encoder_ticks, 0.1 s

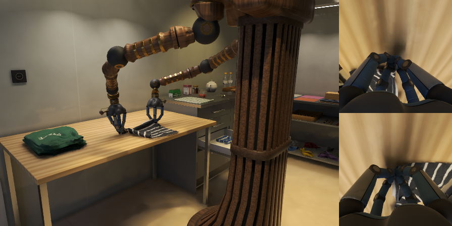R joints 18 66 -97 63 78 -72 -88, 755 -35 847, -7 9 -99, -70 70 12, 1, tips 0 -11 175, 11 0 174, 2 9 174, -10 -2 174. L joints 39 77 -115 68 -87 63 75, 754 298 847, -7 -9 -99, 70 70 -11, 0, tips 0 7 182, 12 -3 175, 5 -12 183, -9 -3 181. Torso joints 470. Base. Camera -599 1183 1319, 68 -70 -22, -71 -70 0
2256,2803,941,2761,2938,1229,1042,1,0,-11,175,11,0,174,2,9,174,-10,-2,174,2492,2923,737,2821,1063,2760,2897,0,0,7,182,12,-3,175,5,-12,183,-9,-3,181,470,0,0,2048

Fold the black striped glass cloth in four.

2258,2804,940,2765,2938,1228,1044,0,0,11,158,-21,0,148,0,-24,146,22,0,147,2493,2924,737,2825,1062,2760,2899,0,0,-33,154,-23,0,146,0,43,137,39,0,137,470,29,0,2048
